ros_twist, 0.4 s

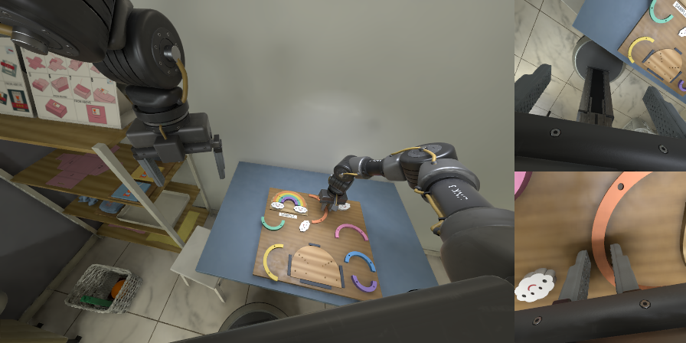R 524 -426 857, 0 0 -100, 27 96 0, 25. L 379 81 1349, 0 0 -100, 0 -100 0, 110. Base. Camera 130 -13 1605, 68 -11 -73, -16 -99 0

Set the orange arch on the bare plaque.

right_twist: {linear: {x: 0.000, y: 0.001, z: -0.002}, angular: {x: 0.00, y: 0.00, z: 0.00}}
right_gripper: {position: 0.007}
left_twist: {linear: {x: 0.000, y: 0.000, z: 0.000}, angular: {x: 0.00, y: 0.00, z: 0.00}}
left_gripper: {position: 0.110}
cmd_vel: {linear: {x: 0.000, y: 0.000}, angular: {z: 0.000}}
